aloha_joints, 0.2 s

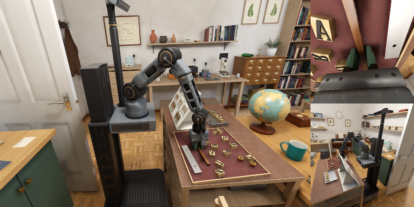R joints 33 44 112 0 24 51, 407 -229 24, 0 0 -100, -100 -10 0, 23. Torso joints 578. Base. Camera 153 -907 574, 3 93 -38, 100 -5 -3
[0.583, 0.761, 1.952, -0.005, 0.424, 0.896, 0.25, 0.578, 0.000, 0.000, 0.000]

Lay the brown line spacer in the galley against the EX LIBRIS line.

[0.583, 0.763, 1.952, -0.005, 0.421, 0.896, 0.08, 0.578, 0.000, 0.000, 0.000]
